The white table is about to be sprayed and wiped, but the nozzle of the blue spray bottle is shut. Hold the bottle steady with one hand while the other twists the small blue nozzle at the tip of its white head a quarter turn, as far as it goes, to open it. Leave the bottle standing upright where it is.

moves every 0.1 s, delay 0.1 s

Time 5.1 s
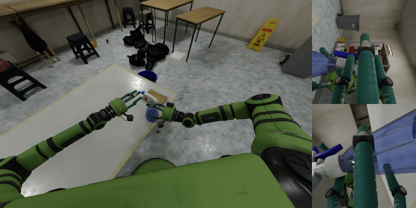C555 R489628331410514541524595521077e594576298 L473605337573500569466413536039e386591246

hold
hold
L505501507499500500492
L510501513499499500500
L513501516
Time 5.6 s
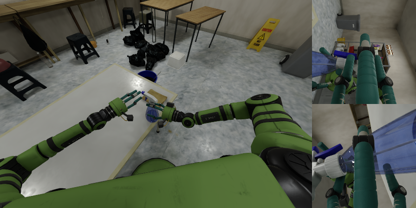C555 R488628331410514541524595521077e594577298 L473605337573500569466413536038e386591246

L512501514499499500496
L508501509
L505500504500500500484
L502500501500500500500
L501500500499500501500
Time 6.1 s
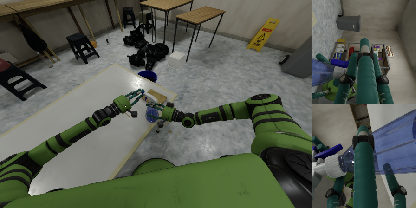C555 R488628331410514541524595521077e594577298 L477605341572501569465414537020e390594250

L501500500496500503500
L501500500492500505500
L501500500488500508500
L501500500484500511500
L501500501481500512500
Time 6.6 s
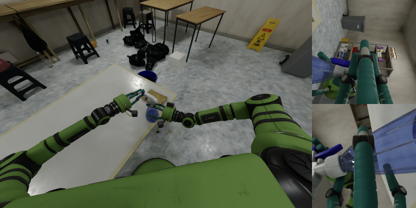C555 R489628331410513541524595521077e594577298 L477605341572509569469415543019e390593250

L501500501480500513500
L500500501480500513500
R500503500 L500500501479500514500
L500500500479500514500e502475529
L500500500479500514500
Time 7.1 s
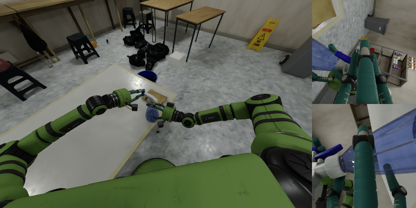C555 R489628331410513542524595521078e594577298 L477605341568539563484425564019e388586258

L500501500480500513500
L500501501480500513500
L501501501479500514500
L501501501479500514500
L501501501479500514500
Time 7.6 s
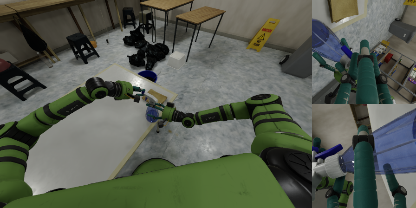C555 R489628331410514542524595521077e594577298 L477605342558566548497444582019e391576270

L501501501479500514500
L501501500479500514500
L501501501479500514500
L501501501480500514500
L501501501480500514500
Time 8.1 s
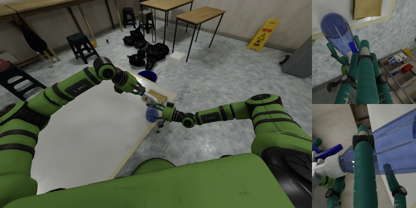C555 R489628331410513542524595521078e594577298 L477604342543587526505469595019e400568283

L501501501480500514500
L501502501479500514500
L501502501479500514500
L501502501480500514500
L501502501483500512500
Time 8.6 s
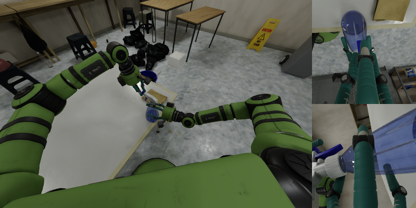C555 R489628331410513542524595521078e594577298 L477604342526597499508498600019e415560293

L501502501487500510500
L500502501491500506500
L500502500
hold
hold
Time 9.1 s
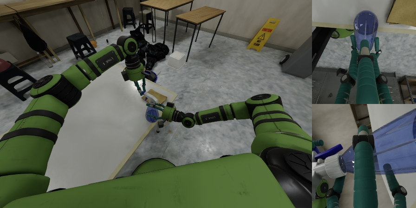C555 R489628331410513541524595521078e594576298 L478604342514597483507516598019e426556297

hold
L500501500499500501517
hold
hold
hold
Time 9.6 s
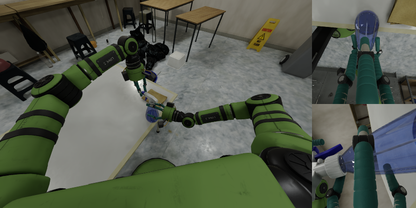C555 R489628331410514541524595521077e594576298 L478604341514597482507517598036e426556297

R500503500499500500524 L499500502500500500504
R500502500 L499497502
R500500499 L498492502500500500513
R501496498 L497482501
R504494495 L495474499500500500523
